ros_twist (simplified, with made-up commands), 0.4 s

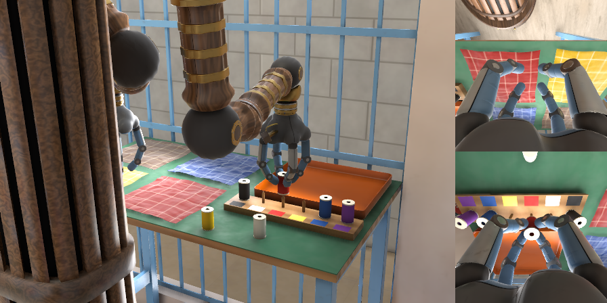R 533 -190 87, 0 0 -100, 70 71 0, 25, tips 0 -22 178, 24 0 178, 0 23 179, -21 0 178. L 370 249 94, 0 0 -100, -72 70 0, 47, tips 0 33 178, 33 0 179, 0 -33 179, -34 0 179. Base. Camera -643 -750 618, 80 50 -33, 52 -85 -2

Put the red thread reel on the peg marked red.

right_twist: {linear: {x: 0.000, y: 0.000, z: -0.024}, angular: {x: 0.00, y: 0.00, z: 0.00}}
right_gripper: {position: 0.010}
right_thumb: {thumb_x: 0.000, thumb_y: 0.000, thumb_z: 0.000}
right_index: {index_x: 0.000, index_y: 0.000, index_z: 0.000}
right_middle: {middle_x: 0.000, middle_y: 0.000, middle_z: 0.000}
right_ring: {ring_x: 0.000, ring_y: 0.000, ring_z: 0.000}
left_twist: {linear: {x: 0.000, y: 0.000, z: 0.000}, angular: {x: 0.00, y: 0.00, z: 0.00}}
left_gripper: {position: 0.047}
left_thumb: {thumb_x: 0.000, thumb_y: 0.000, thumb_z: 0.000}
left_index: {index_x: 0.000, index_y: 0.000, index_z: 0.000}
left_middle: {middle_x: 0.000, middle_y: 0.000, middle_z: 0.000}
left_ring: {ring_x: 0.000, ring_y: 0.000, ring_z: 0.000}
cmd_vel: {linear: {x: 0.000, y: 0.000}, angular: {z: 0.000}}
